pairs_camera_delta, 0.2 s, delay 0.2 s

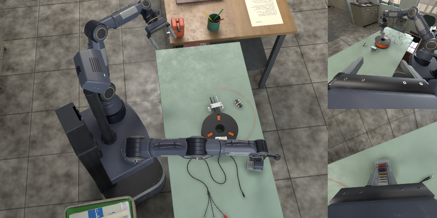R 496 292 1901, 18 47 86, -17 88 -45, 24. L 10 -364 1951, 54 84 8, -79 54 -30, 110. Base. Camera 2687, -3 -46 -89

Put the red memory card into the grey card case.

R: position x=+1 y=+2 z=+1 rotation rx=+1.2 ry=-5.2 rz=+2.6 grip=-1 | L: position x=+0 y=+0 z=+0 rotation rx=+0.0 ry=+0.1 rz=+0.0 | base forward=+0 left=+0 turn_left=+0.0
